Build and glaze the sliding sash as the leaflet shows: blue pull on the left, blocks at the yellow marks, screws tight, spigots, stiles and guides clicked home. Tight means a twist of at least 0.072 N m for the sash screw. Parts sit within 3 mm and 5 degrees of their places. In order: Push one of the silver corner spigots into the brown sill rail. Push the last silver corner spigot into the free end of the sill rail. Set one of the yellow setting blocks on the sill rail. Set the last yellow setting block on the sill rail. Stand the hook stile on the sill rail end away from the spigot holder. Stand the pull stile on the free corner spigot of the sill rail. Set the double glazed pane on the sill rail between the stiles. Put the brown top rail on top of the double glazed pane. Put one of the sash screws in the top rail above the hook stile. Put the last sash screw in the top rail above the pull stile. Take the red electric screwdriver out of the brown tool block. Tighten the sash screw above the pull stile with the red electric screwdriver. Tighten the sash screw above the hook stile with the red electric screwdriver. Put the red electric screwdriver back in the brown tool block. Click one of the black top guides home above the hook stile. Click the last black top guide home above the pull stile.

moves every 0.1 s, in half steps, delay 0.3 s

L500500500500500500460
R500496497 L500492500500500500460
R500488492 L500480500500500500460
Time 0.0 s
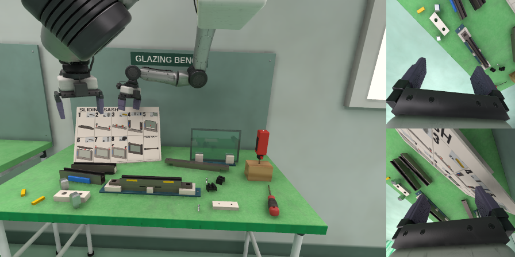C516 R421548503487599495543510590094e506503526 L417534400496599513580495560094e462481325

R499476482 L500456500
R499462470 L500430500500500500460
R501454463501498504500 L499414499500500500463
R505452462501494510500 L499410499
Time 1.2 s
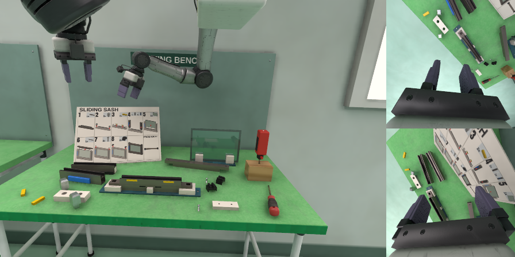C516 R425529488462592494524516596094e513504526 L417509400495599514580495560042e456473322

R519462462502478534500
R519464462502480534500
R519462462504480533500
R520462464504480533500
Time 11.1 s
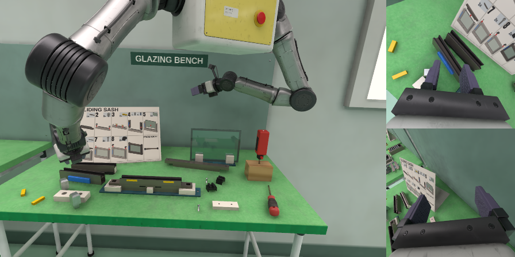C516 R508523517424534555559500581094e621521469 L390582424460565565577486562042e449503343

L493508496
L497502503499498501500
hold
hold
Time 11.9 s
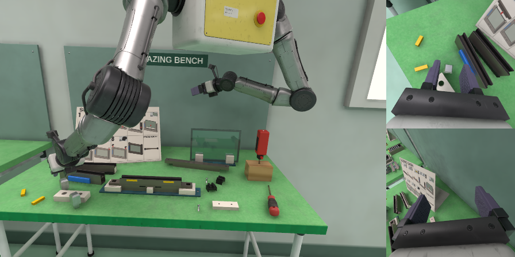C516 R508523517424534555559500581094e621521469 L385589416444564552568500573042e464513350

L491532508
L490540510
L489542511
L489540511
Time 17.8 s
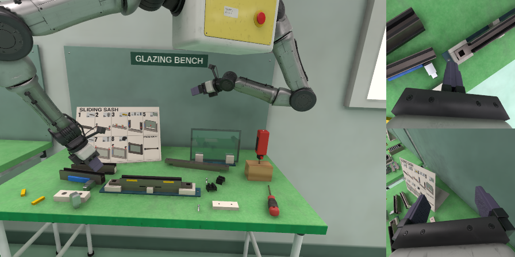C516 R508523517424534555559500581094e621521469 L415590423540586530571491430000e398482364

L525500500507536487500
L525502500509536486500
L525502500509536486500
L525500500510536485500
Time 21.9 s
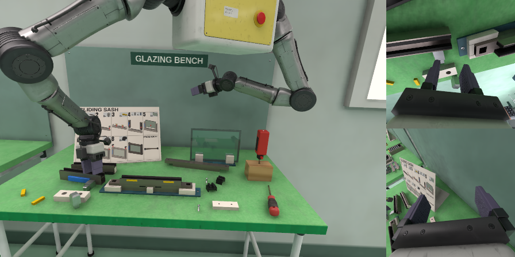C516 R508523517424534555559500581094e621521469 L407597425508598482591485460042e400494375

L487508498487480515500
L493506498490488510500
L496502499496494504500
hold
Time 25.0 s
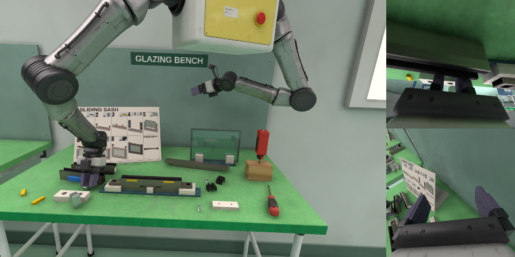C516 R508523517424534555559500581094e621521469 L403610424494594466599501486023e408508384

L499448499
L500460500
L500474500
hold
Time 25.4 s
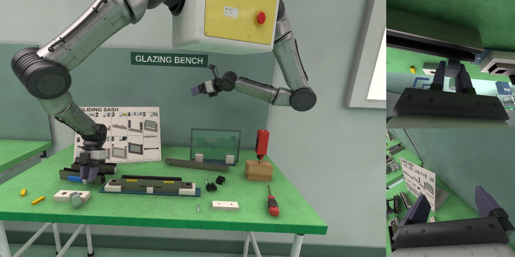C516 R508523517424534555559500581094e621521469 L403602424494594466599501486023e405503380

L500496500
hold
hold
L503500497506500497500
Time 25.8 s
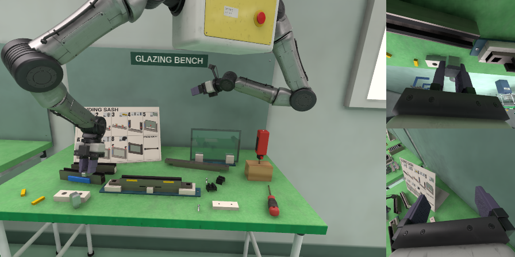C516 R508523517424534555559500581094e621521469 L403596424494594466599501486023e403499378

L507500493511500495500
L513500487520498492500
L517500486530494491500
L522498482536492488500
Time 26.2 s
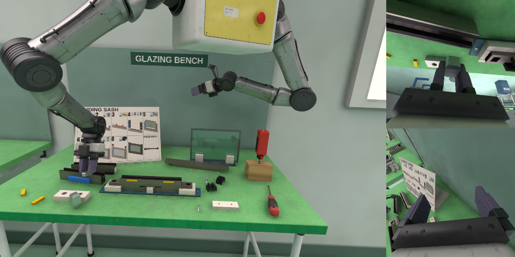C516 R508523517424534555559500581094e621521469 L403596424496595469599500486023e402498376

L524498479538492488500
L523500481540494489500
L523500481538492491500
L523500481540492492500
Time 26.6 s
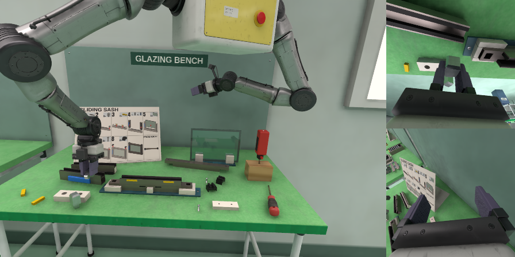C516 R508523517424534555559500581094e621521469 L407596421503599489599496489023e402493370

L523500481540490492500
L522502479540490495500
L522502479538490496500
L524504479538490496500
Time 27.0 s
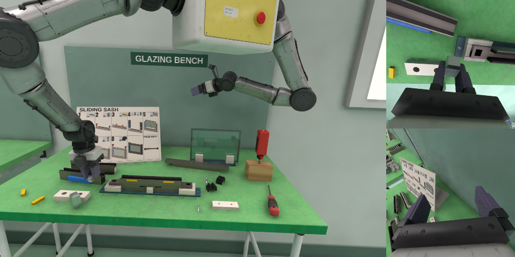C516 R508523517424534555559500581094e621521469 L412596417509598517599492493023e402486362

L522504479540490498500
L522504479540488501500
L520504478538488502500e552516464
L520504478538486505500e543520475
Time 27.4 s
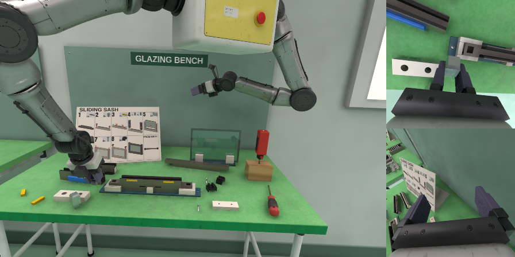C516 R508523517424534555559500581094e621521469 L416596413509590544600491498023e407484354

L516504479539486506500e541524482
L519506479537488506500e547530485
L520508478537488506500e550534491
L519508479538486508500e544538499
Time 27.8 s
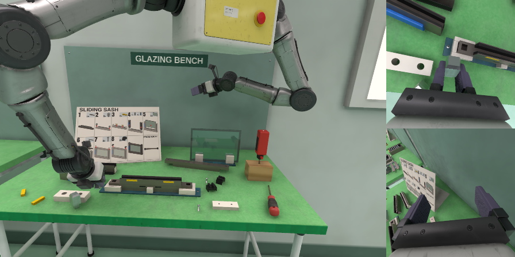C516 R508523517424534555559500581094e621521469 L420597408502574567600493505023e417487346

L517508478538486511500e544544508
L516508479535488510500e548544509
L516508482531490509500
L510510487521492507500
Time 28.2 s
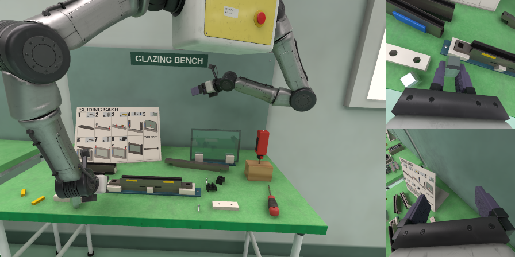C516 R508523517424534555559500581094e621521469 L424599404492554584599496512023e427493345

L504510493513494504500
L501508499
L501506499
hold
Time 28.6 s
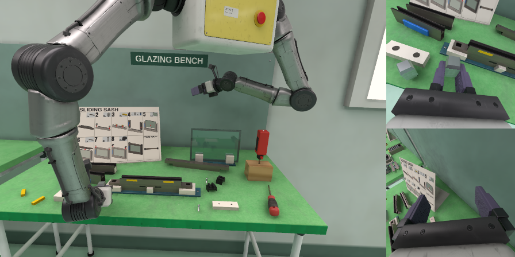C516 R508523517424534555559500581094e621521469 L427601400483536592598499518023e436502347

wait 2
L500502503
L500504503501500501500
L501508504
L501512501e498512513
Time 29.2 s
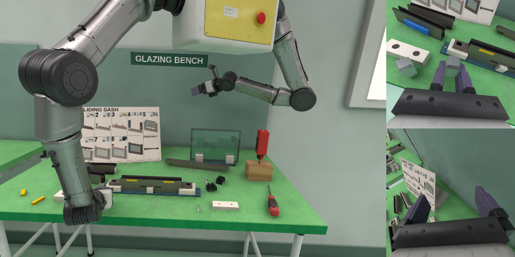C516 R508523517424534555559500581094e621521469 L427602400482535592598499519023e437504348

L500520500e495518521
L499526499e500522525
L500524500e507520521
L501516501e508514514
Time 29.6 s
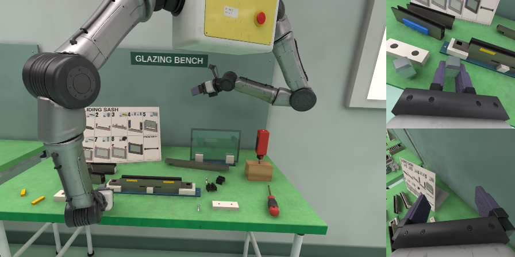C516 R508523517424534555559500581094e621521469 L427603401482534592598500519023e438506350

L500508500
hold
hold
hold
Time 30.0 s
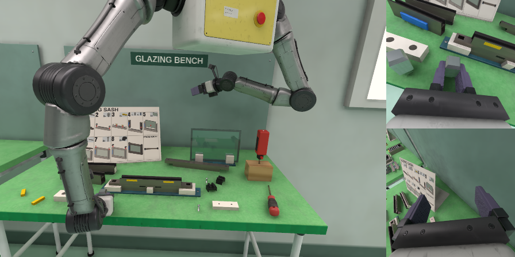C516 R508523517424534555559500581094e621521469 L427608401482534592598500519023e438510354

L500500500499500501515
L500500500500500500507
L500500500500500500500
hold
hold
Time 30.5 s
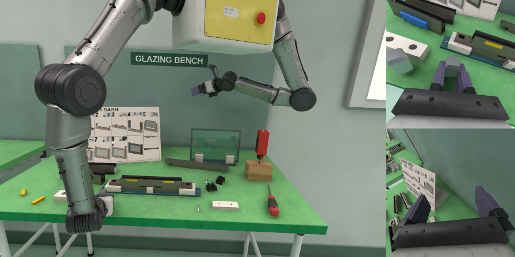C516 R508523517424534555559500581094e621521469 L427608401482535592598500519023e439510354

hold
L501498496
L502494490
L503486480
L505476468499500499500
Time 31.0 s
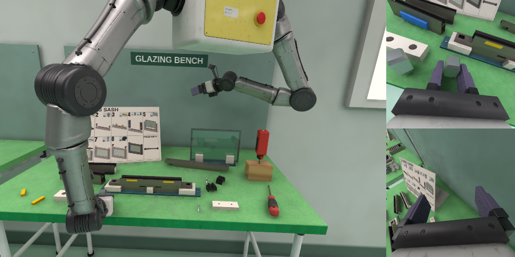C516 R508523517424534555559500581094e621521469 L427608401482535592598500519030e439510355

L508464453493500498511
L508450445487500498500
L506440455480500497500
L503436477473500495500
